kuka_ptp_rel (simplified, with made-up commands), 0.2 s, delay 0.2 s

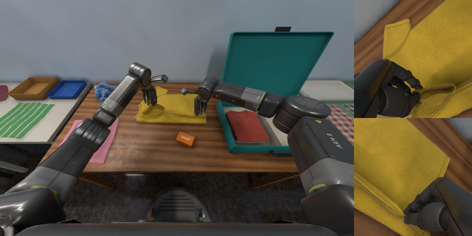R joints 81 28 -91 79 -115 71 -124, 561 -119 55, -31 0 -95, 95 0 -31, 0, tips 15 40 126, 22 51 126, 3 49 126, -12 47 122, -28 49 109. L joints 62 16 -42 70 37 -94 31, 596 141 96, -33 0 -94, -94 0 33, 0, tips 18 -48 121, 27 -58 126, 4 -51 124, -12 -49 122, -28 -50 109. Torso joints 267. Base. Head 0 48. Camera 103 0 590, 62 0 -78, 0 -100 0

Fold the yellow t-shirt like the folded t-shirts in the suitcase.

R: PTP_REL {A1 -0.21, A2 -1.72, A3 0.33, A4 -4.25, A5 1.92, A6 0.23, A7 -2.97}
L: PTP_REL {A1 2.47, A2 -3.09, A3 -0.19, A4 -9.78, A5 -0.02, A6 3.68, A7 -3.24}
